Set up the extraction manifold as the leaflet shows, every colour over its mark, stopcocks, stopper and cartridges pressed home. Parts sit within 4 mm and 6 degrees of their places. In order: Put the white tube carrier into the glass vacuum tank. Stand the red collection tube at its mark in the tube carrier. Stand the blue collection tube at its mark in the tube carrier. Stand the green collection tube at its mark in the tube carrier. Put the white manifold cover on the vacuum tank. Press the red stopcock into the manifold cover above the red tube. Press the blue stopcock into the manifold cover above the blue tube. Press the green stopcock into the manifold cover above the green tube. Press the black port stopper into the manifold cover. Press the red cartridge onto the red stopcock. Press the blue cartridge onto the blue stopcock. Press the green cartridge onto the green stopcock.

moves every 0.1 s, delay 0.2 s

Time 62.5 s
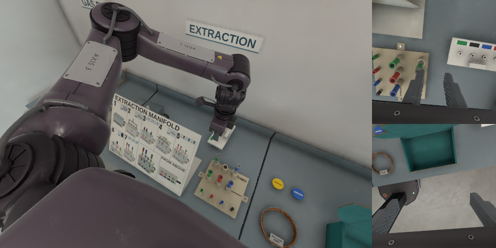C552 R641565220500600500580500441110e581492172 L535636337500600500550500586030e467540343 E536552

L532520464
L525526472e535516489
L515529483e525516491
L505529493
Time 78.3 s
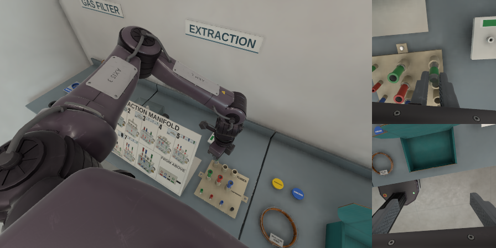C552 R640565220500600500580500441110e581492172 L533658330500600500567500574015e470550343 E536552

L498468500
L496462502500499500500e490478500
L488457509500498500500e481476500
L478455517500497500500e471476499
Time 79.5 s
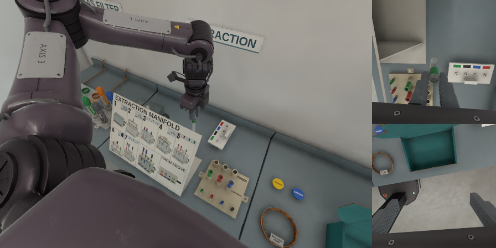C552 R641565220500600500580500441110e581492172 L502620358500600499557500582015e432532338 E536552

L451506540500495501500e483506494
L453509540501496501500e488508496
L455513538501496500500e492510498
L459513535501496500500
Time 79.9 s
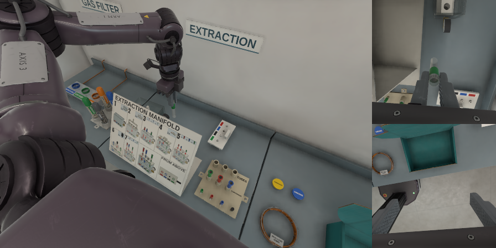C552 R641565220500600500580500441110e582492172 L481621376500600499550501587015e422536334 E536552

L467510528
L476508520501499501500
L486504511501499500500
L493501504500499500500
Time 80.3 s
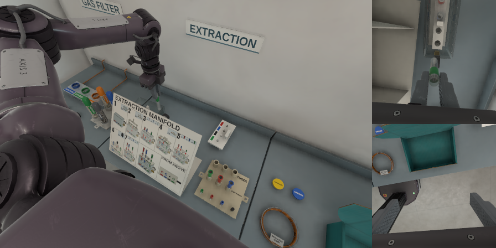C552 R641565220500600500580500441110e582492171 L465627391500600500546500589015e421539334 E536552

hold
L500499499
hold
hold
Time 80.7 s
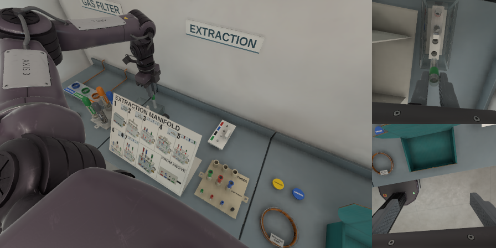C552 R641565220500600500580500441110e581492171 L462628393500600500545500589015e421539334 E536552

hold
hold
L500499498
L501499497
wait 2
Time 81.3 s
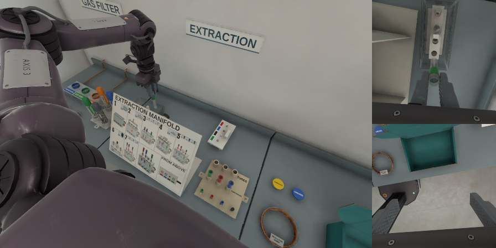C552 R641565220500600500580500441110e581492171 L462628393500600500545500589015e421539334 E536552

L499504499
L499510499501500501500
L499516499
L500520499
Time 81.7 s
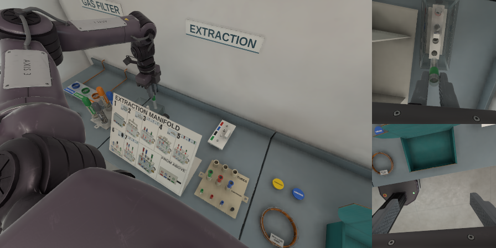C552 R641565220500600500580500441110e581492172 L462630393500600500545500589015e422540335 E536552

L500520499
L500518499
L500514499
L500510499
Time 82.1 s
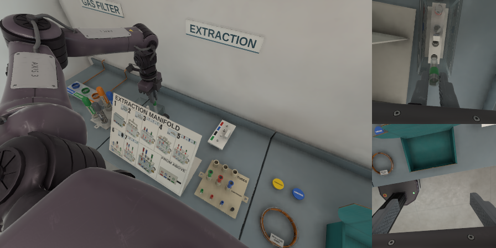C552 R641565220500600500580500441110e581492171 L462639393499600500545500589015e423542336 E536552

L500508498e502508502
L500508498e502509502
L499508499e503506502
L499509499e503505502
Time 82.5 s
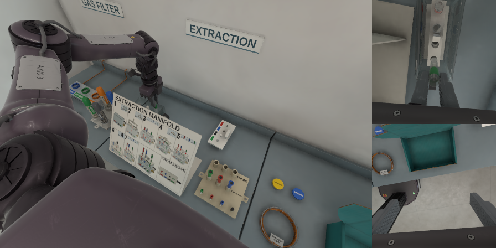C552 R641565220500600500580500441110e581492171 L462644393499600500545500589015e423546336 E536552

L499514499e504507503
L500518499
L500520499
L500518499
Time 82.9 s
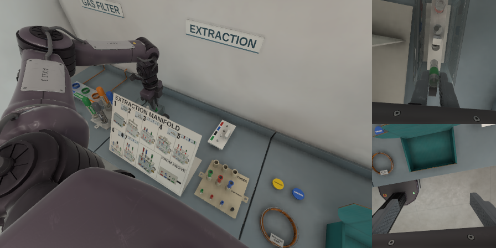C552 R641565220500600500580500441110e582492171 L462650393499600500545500589015e425549337 E536552

L500514498
L499510498
L499505499
hold
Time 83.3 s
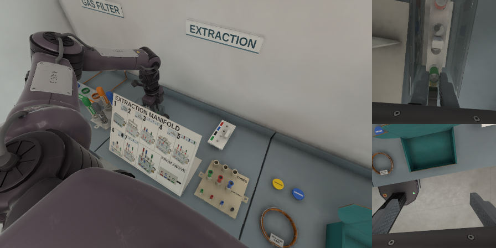C552 R641565220500600500580500441110e581492171 L462657393499600500545500589015e427551338 E536552

hold
hold
L500500499500500500510
L500500499500500500509
hold
